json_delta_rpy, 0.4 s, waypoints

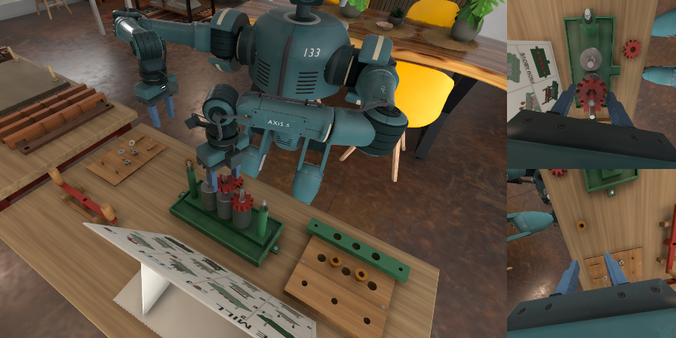R 319 -298 988, 0 1 -100, 99 -16 0, 46. L 454 -31 979, 0 0 -100, -91 42 0, 56. Base. Camera 846 181 1475, -66 -24 -72, -38 92 5

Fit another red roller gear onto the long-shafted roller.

{"right": {"position": {"x": -0.1, "y": 0.0, "z": 0.0}}, "left": {"position": {"x": 0.0, "y": 0.1, "z": -9.7}, "grip": 0.42}, "base": {"forward": -0.1, "left": -0.2, "turn_left": 0.0}}
